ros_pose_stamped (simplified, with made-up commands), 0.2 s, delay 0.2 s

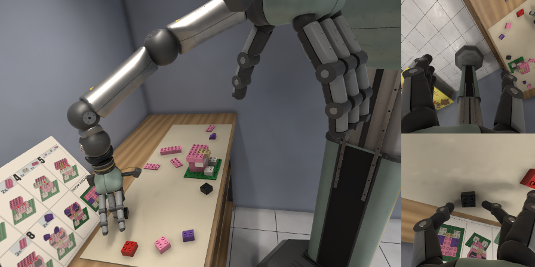R 601 -404 52, -1 -1 -100, 46 89 -1, 53, tips 0 -37 145, 23 103 129, 0 34 146, -23 103 129. L 440 50 453, 0 0 -100, 0 -100 0, 126, tips 0 76 145, 23 -74 147, 0 -74 147, -23 -74 147. Base. Camera 673 204 555, -50 -73 -46, -79 60 -11
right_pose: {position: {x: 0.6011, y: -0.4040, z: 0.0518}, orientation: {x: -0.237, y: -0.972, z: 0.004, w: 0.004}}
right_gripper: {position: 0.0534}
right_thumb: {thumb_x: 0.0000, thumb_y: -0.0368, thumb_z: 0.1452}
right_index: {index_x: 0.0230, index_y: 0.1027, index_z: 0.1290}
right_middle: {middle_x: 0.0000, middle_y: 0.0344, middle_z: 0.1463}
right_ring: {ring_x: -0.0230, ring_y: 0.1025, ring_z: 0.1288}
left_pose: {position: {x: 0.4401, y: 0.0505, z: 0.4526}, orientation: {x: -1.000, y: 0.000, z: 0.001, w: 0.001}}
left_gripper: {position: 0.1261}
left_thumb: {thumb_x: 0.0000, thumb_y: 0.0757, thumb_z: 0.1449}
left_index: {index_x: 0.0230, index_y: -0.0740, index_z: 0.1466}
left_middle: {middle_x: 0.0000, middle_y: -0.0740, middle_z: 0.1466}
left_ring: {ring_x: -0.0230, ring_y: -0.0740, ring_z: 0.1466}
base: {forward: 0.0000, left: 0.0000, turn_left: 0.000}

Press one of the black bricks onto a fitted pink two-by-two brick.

right_pose: {position: {x: 0.6026, y: -0.4038, z: 0.0300}, orientation: {x: -0.237, y: -0.972, z: 0.004, w: 0.003}}
right_gripper: {position: 0.0205}
right_thumb: {thumb_x: 0.0000, thumb_y: -0.0193, thumb_z: 0.1443}
right_index: {index_x: 0.0230, index_y: 0.1025, index_z: 0.1282}
right_middle: {middle_x: 0.0000, middle_y: 0.0182, middle_z: 0.1464}
right_ring: {ring_x: -0.0230, ring_y: 0.1026, ring_z: 0.1287}
left_pose: {position: {x: 0.4403, y: 0.0506, z: 0.4525}, orientation: {x: -1.000, y: 0.000, z: 0.002, w: 0.001}}
